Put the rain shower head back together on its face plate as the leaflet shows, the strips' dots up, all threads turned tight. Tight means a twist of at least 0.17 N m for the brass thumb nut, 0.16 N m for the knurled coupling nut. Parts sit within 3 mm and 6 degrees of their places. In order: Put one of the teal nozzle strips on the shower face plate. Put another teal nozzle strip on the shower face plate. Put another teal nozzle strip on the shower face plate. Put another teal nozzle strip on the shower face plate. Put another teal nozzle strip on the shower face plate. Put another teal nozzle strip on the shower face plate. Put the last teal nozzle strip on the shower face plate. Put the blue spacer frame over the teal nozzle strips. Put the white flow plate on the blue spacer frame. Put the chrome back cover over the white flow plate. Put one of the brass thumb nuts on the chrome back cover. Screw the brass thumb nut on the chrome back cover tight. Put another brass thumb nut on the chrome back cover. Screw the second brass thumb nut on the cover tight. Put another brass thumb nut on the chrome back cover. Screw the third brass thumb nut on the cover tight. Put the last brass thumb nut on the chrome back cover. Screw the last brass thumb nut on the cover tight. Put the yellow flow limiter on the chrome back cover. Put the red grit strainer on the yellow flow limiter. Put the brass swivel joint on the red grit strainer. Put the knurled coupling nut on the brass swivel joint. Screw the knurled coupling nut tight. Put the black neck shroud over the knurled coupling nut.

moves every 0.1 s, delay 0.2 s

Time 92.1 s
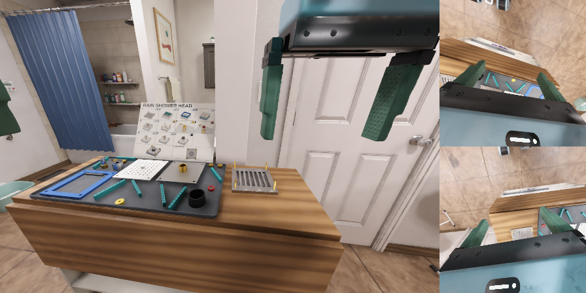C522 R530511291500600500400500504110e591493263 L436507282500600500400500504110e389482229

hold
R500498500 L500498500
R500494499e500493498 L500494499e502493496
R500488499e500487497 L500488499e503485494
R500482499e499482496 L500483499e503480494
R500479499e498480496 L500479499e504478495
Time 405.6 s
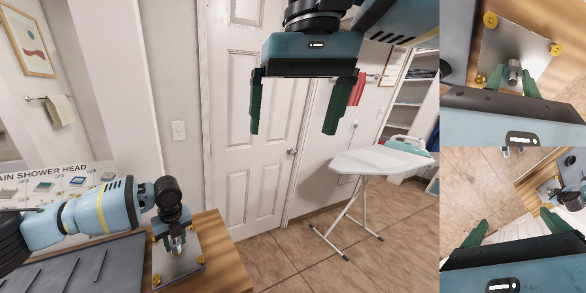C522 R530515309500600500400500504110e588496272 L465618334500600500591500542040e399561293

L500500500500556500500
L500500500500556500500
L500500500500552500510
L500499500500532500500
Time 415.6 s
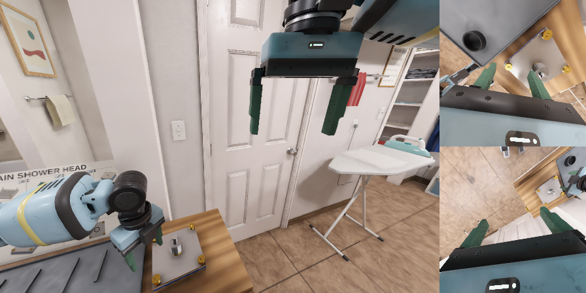C522 R530515309500600500400500504110e588497272 L449605315500600500546500589067e380555280

L473501468499456500500
L475505469499458500500
L482517478499470500500
L489530487500483500500
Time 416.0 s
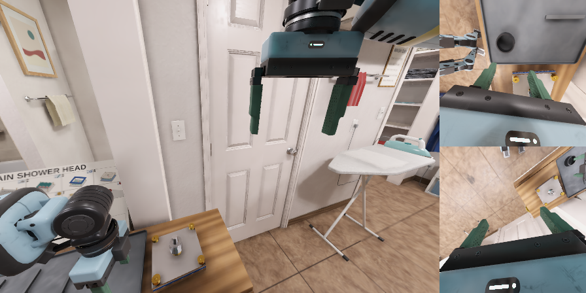C522 R530515309500600500400500504110e588496272 L438605301500600501481499598067e368555267

L495530494500492500500
L499523498
L500515500
L500509500
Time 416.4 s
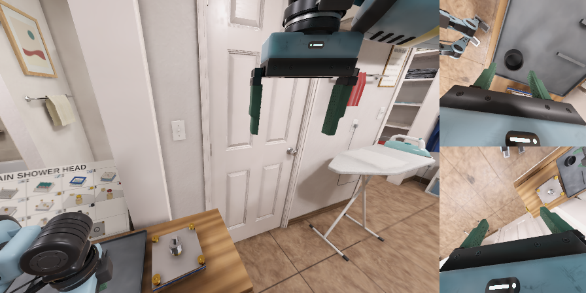C522 R530515309500600500400500504110e588496272 L432615295500600500451500587067e363558258

hold
hold
hold
L500506502
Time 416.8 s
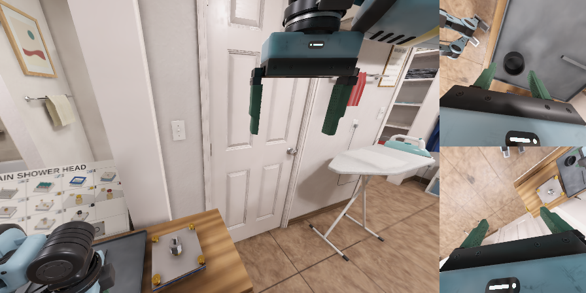C522 R530515309500600500400500504110e588496272 L432619295500600500451500587067e364560258

L500512502
L500513501499501500500e502501503
L499511501
L499509501
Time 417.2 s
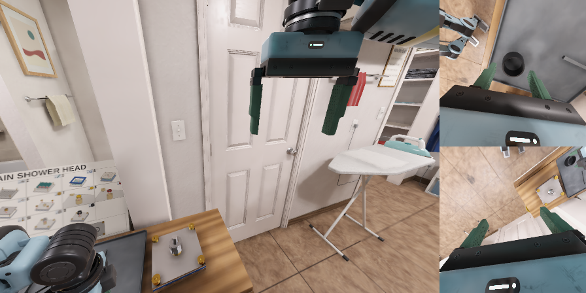C522 R530515309500600500400500504110e588496272 L432622295500600500451500587067e364561258

L500509500
L500509500
L500509500
hold
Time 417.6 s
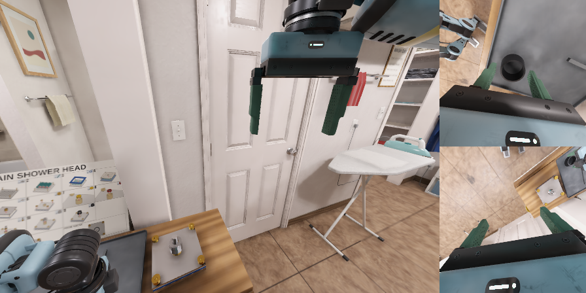C522 R530515309500600500400500504110e588496272 L432626295500600499452501588067e364562259

hold
L500500500
L500500500500500500460
L500500500500500500460
L500500500500500500460
